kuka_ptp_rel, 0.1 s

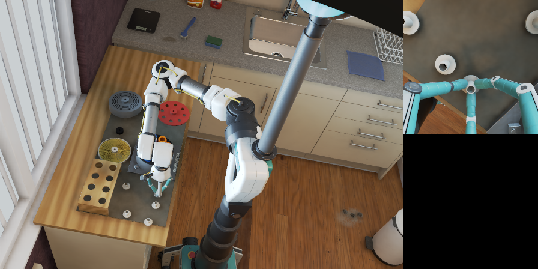R joints 79 46 -103 128 -109 79 -6, 307 -113 37, 0 0 -100, 1 -100 0, 11, tips 0 -12 198, 10 6 198, -10 6 198. Torso joints 482. Base. Camera 388 828 1610, -14 -62 -77, -99 5 14

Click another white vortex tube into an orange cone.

PTP_REL {A1 1.70, A2 2.12, A3 0.90, A4 0.15, A5 2.34, A6 0.64, A7 -3.08}
GRIP(0.0)
SET_thumb({thumb_x 0.0, thumb_y 1.9, thumb_z -1.0})
SET_index({index_x -2.4, index_y -1.0, index_z -1.0})
SET_middle({middle_x 1.9, middle_y -1.0, middle_z -1.5})
